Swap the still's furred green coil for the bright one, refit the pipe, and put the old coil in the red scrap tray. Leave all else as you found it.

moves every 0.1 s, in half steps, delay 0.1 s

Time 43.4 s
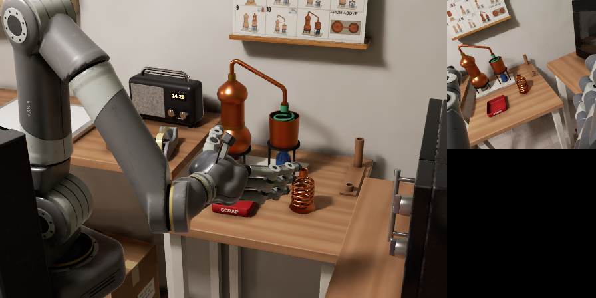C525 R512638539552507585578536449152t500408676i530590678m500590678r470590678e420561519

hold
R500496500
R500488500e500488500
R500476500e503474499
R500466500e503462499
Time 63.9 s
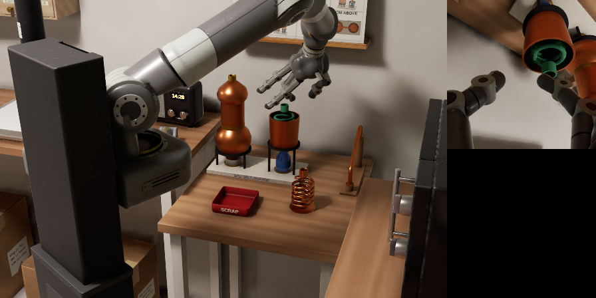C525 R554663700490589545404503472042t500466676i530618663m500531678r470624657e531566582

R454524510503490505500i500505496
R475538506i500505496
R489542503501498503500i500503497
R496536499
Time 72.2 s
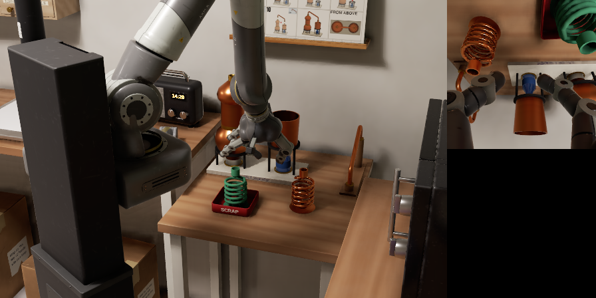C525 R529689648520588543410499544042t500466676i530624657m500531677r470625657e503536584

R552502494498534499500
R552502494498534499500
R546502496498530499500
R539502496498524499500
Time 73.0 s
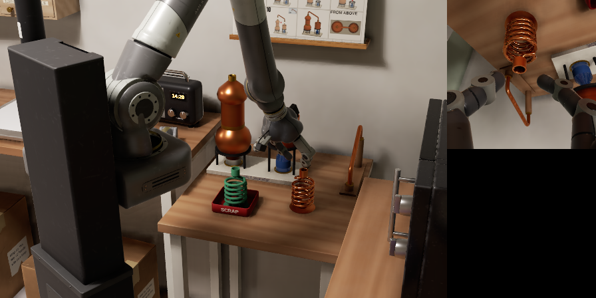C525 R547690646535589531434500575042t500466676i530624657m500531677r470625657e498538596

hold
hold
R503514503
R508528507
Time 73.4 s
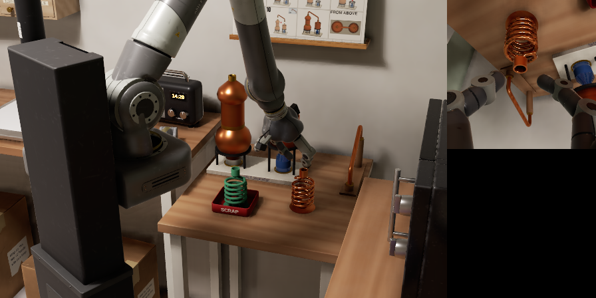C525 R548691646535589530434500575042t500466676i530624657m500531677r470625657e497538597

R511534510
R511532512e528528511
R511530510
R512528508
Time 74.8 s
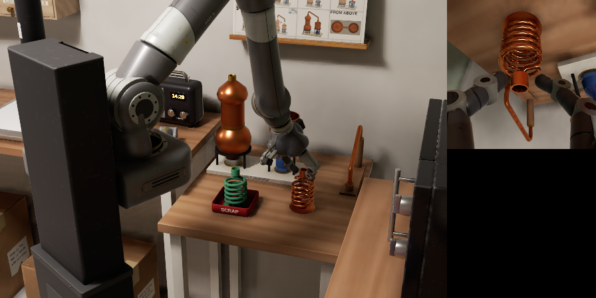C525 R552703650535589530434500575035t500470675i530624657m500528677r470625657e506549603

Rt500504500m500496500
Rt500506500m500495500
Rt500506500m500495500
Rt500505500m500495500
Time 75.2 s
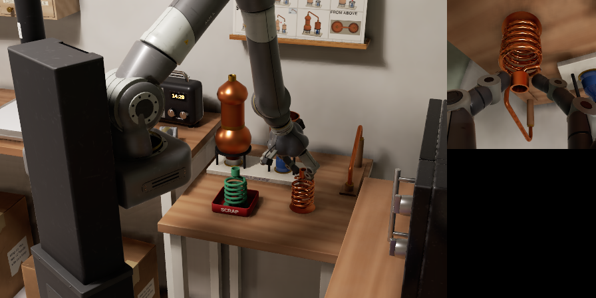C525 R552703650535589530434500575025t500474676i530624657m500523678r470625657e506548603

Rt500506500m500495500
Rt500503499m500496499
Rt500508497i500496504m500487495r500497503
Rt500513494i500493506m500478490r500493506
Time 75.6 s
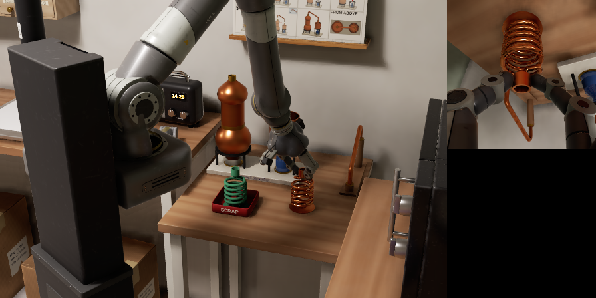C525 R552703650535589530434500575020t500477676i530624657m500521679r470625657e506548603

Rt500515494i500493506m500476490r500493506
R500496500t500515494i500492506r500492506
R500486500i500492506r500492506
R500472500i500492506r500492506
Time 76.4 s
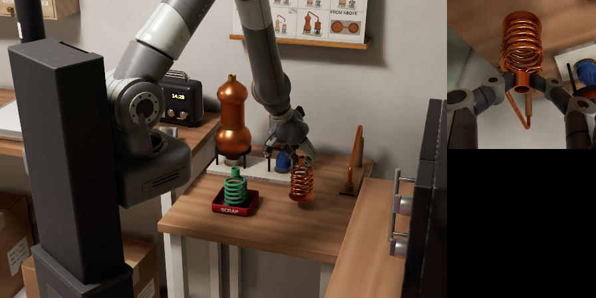C525 R551692650534589531432500574017t500479675i530606671m500520678r470606671e501542600

R489418521500474500500
R485426527500466500500r500495502
R486430529500464500500
R485432531499464502500r500496501
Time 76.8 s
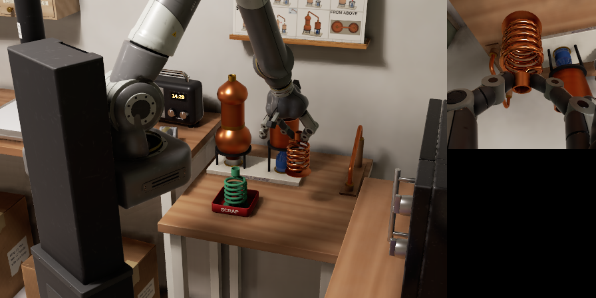C525 R548675655527589538418501557017t500479675i530599675m500520678r470599674e494532588

R486434535501466503500r500496502
R489440539502466501500
R492444544502464501500e515502469
R491448552502464501500e519506481
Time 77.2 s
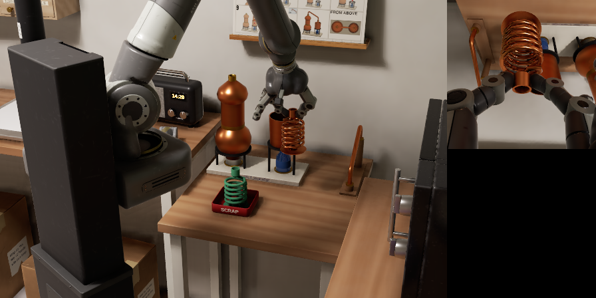C525 R545661663516589543406501534017t500479675i530599675m500520678r470595676e495530576

R493452559501464503500
R497458560499464502500
R499462565500464500500
R497466571502466501500
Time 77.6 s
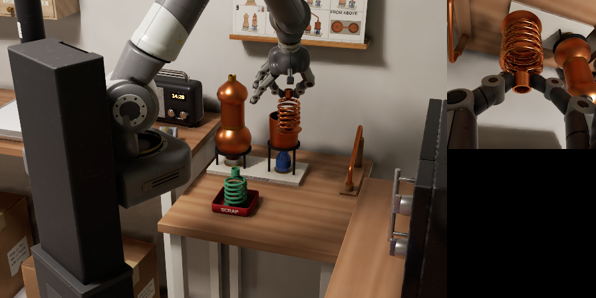C525 R544651676504589545400500507017t500479675i530599675m500520678r470595677e500532574

R498470575502466501500
R502472577502466501500
R503476573502468501500
R501486566500470500500
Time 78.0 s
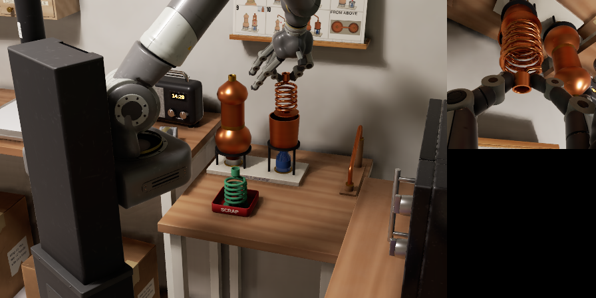C525 R544644692491589545402500481017t500479675i530599675m500520678r470595677e509540579

R499506552500476500500
R500524538502484501500
R500528519
R500522506501498498500
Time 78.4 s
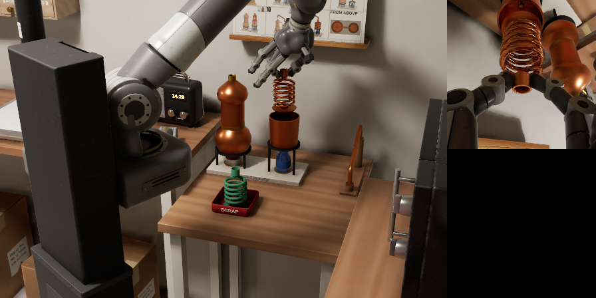C525 R544647703483589543406499465017t500479675i530599675m500520678r470595677e516549588

R498512499
hold
hold
hold
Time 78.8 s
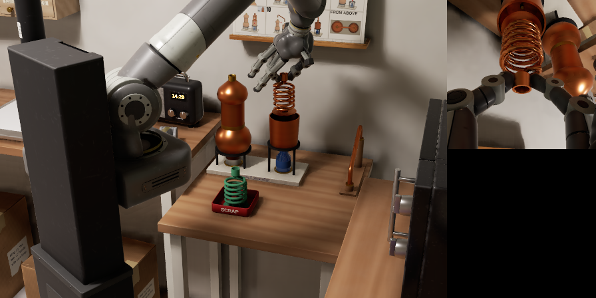C525 R543649703484589543406500465017t500479675i530599675m500520678r470595677e517551589

R504506501501500503500
R506514500502500507500
R508526501
R506532500501500503500
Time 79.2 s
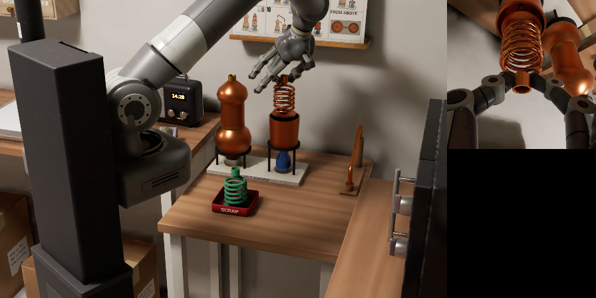C525 R544651703481588543406498465017t500479675i530599675m500520678r470595677e519553589

R500544500
R500552500
R501556498
R501554498
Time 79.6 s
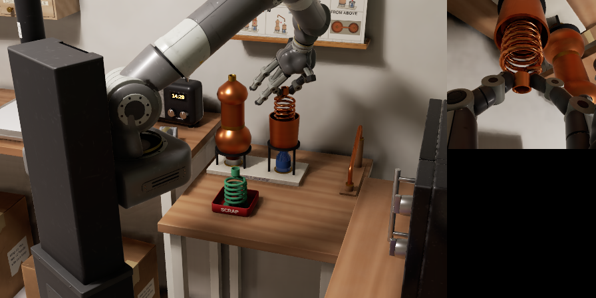C525 R545662703481588544407497465017t500479675i530599675m500520678r470595677e523558590

R498546499
R497534501
R498524499
R501518498
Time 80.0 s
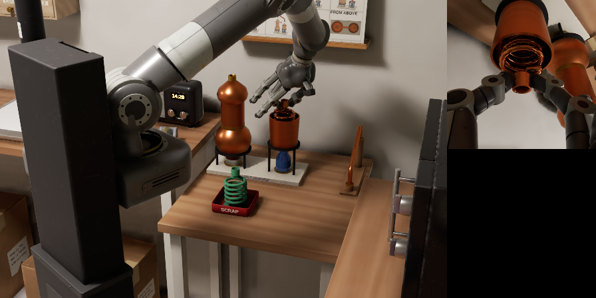C525 R544671703481588544407497465017t500479675i530599675m500520678r470595677e525563592

R501514498
R500512500
hold
hold
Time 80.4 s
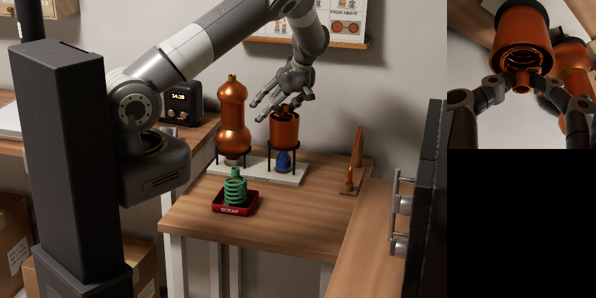C525 R545674703481588544407497465017t500479675i530599675m500520678r470595677e526565593

hold
Rt500511496m500482493
Rt500504499m500494498
R500498500t500499500m500501500
R500494500t500498500m500502500
R500486500t500497500m500502500
R501474498t500496500m500503500
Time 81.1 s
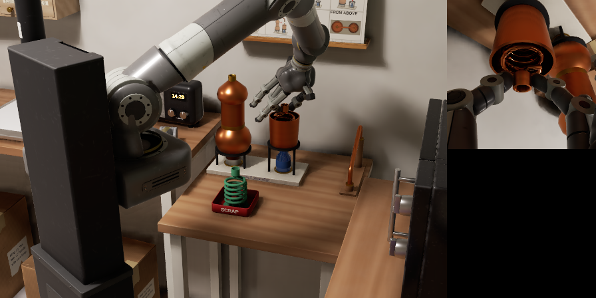C525 R545673703481588544406497465022t500477676i530599675m500522678r470595677e526565592

R503458499500502500500t500493500i500512492m500507500r500515492
R507448498498506499500i500515491m500505500r500517491
R527454494496514494500i500516490r500517490
R546470490493524489500i500515489r500515489
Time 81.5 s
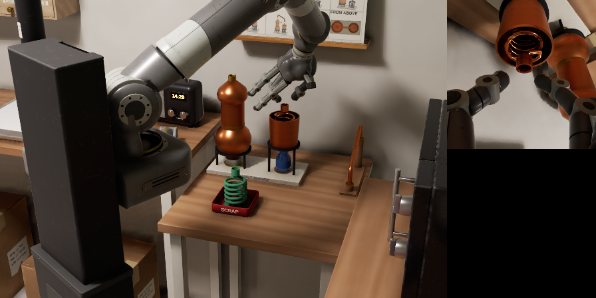C525 R546664703483588544405498468034t500471676i530611668m500528678r470608669e524560591

R554490489492530487500i500509493r500513490
R557502487491532484500t500499500i500506495r500510492
R559506488489532484500i500504496
R561506489491532484500r500502498e460484544
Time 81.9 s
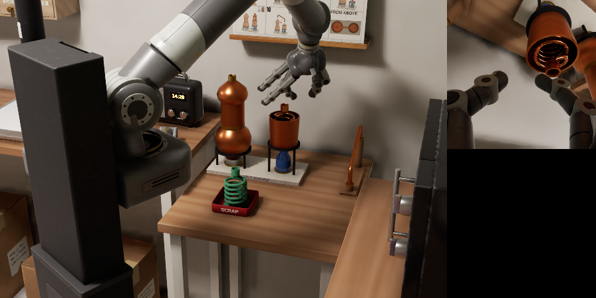C525 R559662700502592539401506490035t500470676i530622659m500528678r470623659e517554594

R563506489491534482500i500502498e459490546
R561506489489534482500i500504496r500501499e465498547
R561506489489532484500i500503497e469504549
R561508489491532484500i500504496e470510553
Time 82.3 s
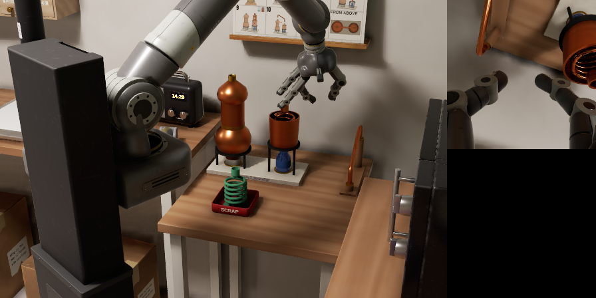C525 R573664697521593530403518514036t500469676i530622660m500528678r470624657e510552603

R561512489491534482500i500505496e471520554
R561516489489534482500e477530558
R560526491489532482500i500503497
R558538492491530484500
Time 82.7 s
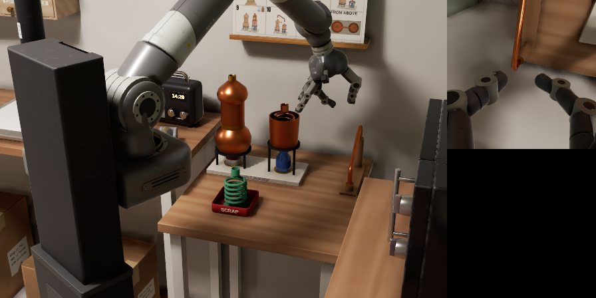C525 R587666694538591516412530536036t500469676i530625657m500528678r470625657e505556614

R549558493492526487500
R538574494494520487500
R520584496496510492500
R505584497
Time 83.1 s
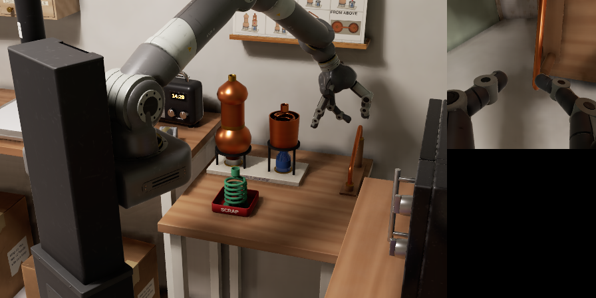C525 R596680692547588504422540548036t500469676i530625657m500528678r470625657e504569626

R501576498
R500564500501500498500
R497550501
R498538499
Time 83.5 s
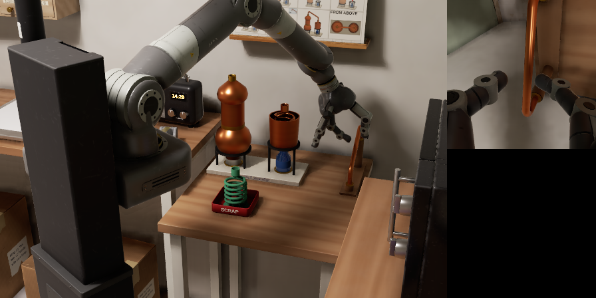C525 R597695692548588503423540549036t500469676i530625657m500528678r470625657e506579630

R501530498
R501524498
R500514500
hold
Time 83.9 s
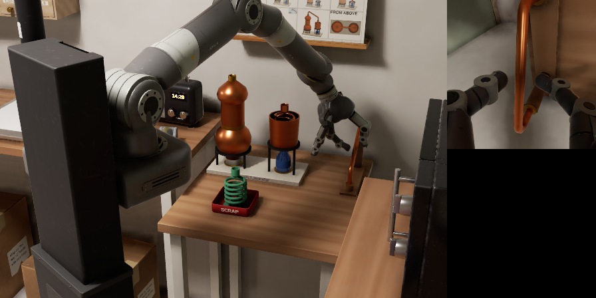C525 R597702692548588503423540549036t500469676i530625657m500528678r470625657e507584632

hold
hold
Rt500504500m500495500
Rt500505500
Rm500494500
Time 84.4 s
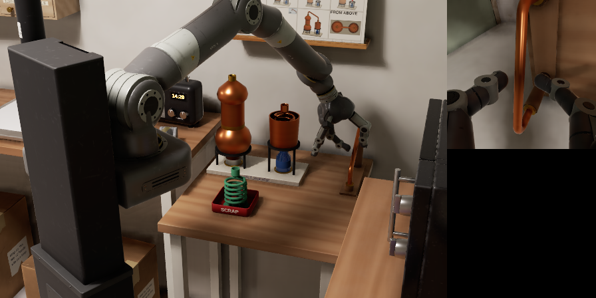C525 R597702692548588503423540549032t500471676i530625657m500526678r470625657e507584632

Rt500505500m500494500
Rt500505500m500494500
Rt500505500m500494500
Rt500505500m500494500
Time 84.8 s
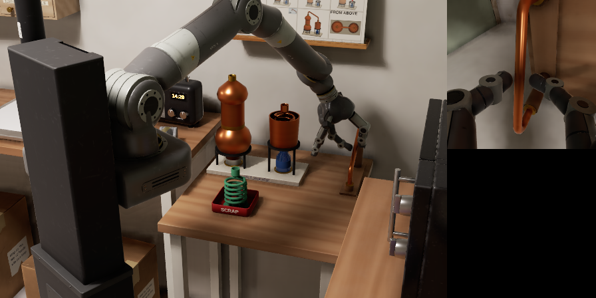C525 R597701692548588503423540549019t500477676i530625657m500519678r470625657e507584632

Rt500505500m500494500
Rt500505500m500494500
Rt500499500m500498500
Rt500506497i500497503m500489495r500497502
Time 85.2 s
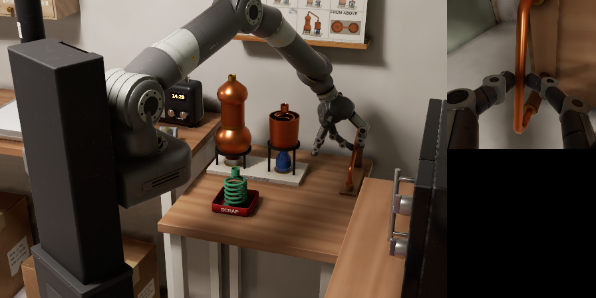C525 R597701692548588503423540549011t500480676i530625657m500514679r470625657e507584632

Rt500513494i500493506m500479489r500493506
Rt500519492i500493506m500472485r500493506
R500488500i500492506r500492506
R500476500i500492506r500492506
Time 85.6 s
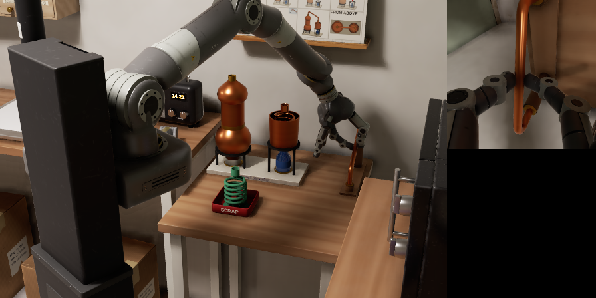C525 R597701692548588503423540549008t500481675i530619662m500512678r470618662e507584632

R500466500i500492506r500492506
R501458498i500492505r500492505
R501444498i500492505r500492505
R498428499i500492505r500492505
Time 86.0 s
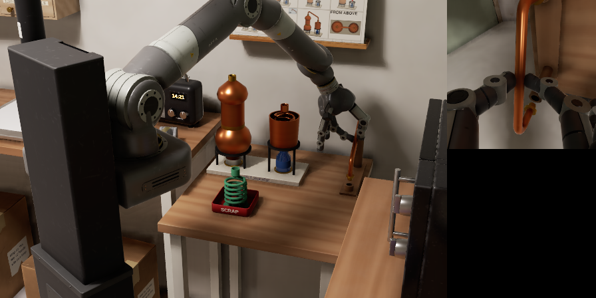C525 R597693692548588504423540549007t500482675i530609669m500512678r470608669e506580630

R491414501500492500500i500492505r500492505
R482408504500482500500i500493504r500493504
R472418503499474502500
R465434505497466501500
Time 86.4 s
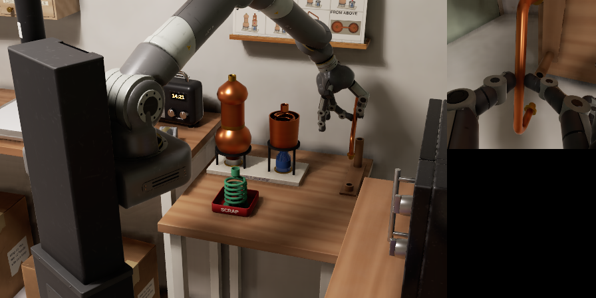C525 R594675693548587508418541541007t500482675i530600674m500512678r470599675e504567625

R464450507500464500500
R463458509500464500500i500498501r500498500
R464460507499464502500
R464464507499464502500r500498501
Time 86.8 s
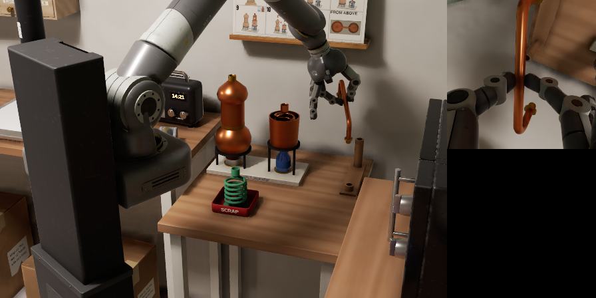C525 R586664695544588520410541517007t500482675i530598675m500512678r470597675e502554615

R466468506502464501500
R466470508502464501500
R464470507499464502500
R462470506499464502500
